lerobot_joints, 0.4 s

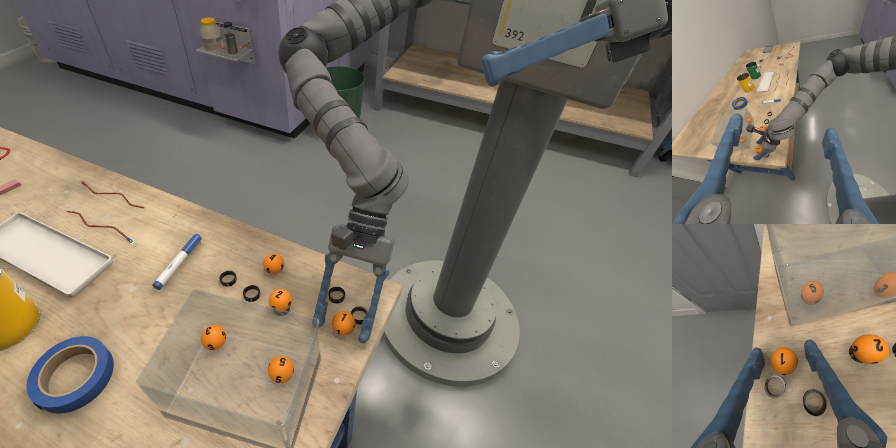R joints 68 26 -91 91 -164 66 45, 665 -37 823, 61 20 -76, 31 -95 0, 64. L joints 65 43 -37 137 -124 86 -26, 428 23 1199, 37 -78 -51, -92 -23 -33, 124. Camera 953 166 1425, -56 -42 -72, -61 79 1
{"right_j1.pos": 67.7, "right_j2.pos": 26.0, "right_j3.pos": -91.2, "right_j4.pos": 90.5, "right_j5.pos": -164.2, "right_j6.pos": 65.8, "right_j7.pos": 44.8, "right_grip.pos": 52, "left_j1.pos": 64.7, "left_j2.pos": 42.7, "left_j3.pos": -36.6, "left_j4.pos": 137.0, "left_j5.pos": -124.4, "left_j6.pos": 85.6, "left_j7.pos": -26.0, "left_grip.pos": 100}

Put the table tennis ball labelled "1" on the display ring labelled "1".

{"right_j1.pos": 67.6, "right_j2.pos": 26.0, "right_j3.pos": -91.2, "right_j4.pos": 90.5, "right_j5.pos": -164.1, "right_j6.pos": 65.7, "right_j7.pos": 44.8, "right_grip.pos": 19, "left_j1.pos": 64.7, "left_j2.pos": 42.7, "left_j3.pos": -36.7, "left_j4.pos": 137.0, "left_j5.pos": -124.4, "left_j6.pos": 85.6, "left_j7.pos": -26.0, "left_grip.pos": 100}
